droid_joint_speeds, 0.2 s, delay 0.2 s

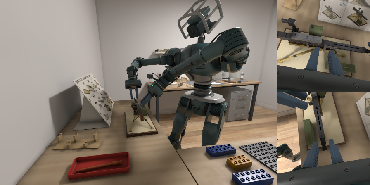R joints 82 65 -93 111 -86 45 -19, 484 -190 111, 32 52 -79, 87 -50 2, 26. L joints 102 14 -119 103 -138 44 87, 521 -56 113, 61 -38 -70, -53 -85 0, 22. Torso joints 418. Base. Camera 960 476 345, -59 -77 -24, -78 62 -4

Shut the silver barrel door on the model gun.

[0.21, 0.41, 0.24, 0.17, 0.41, 0.39, -0.22, 0.77, 0.40, 0.30, 0.13, 0.56, 0.30, 0.20, -0.04, 0.80, -0.002, 0.000, 0.000, 0.00]
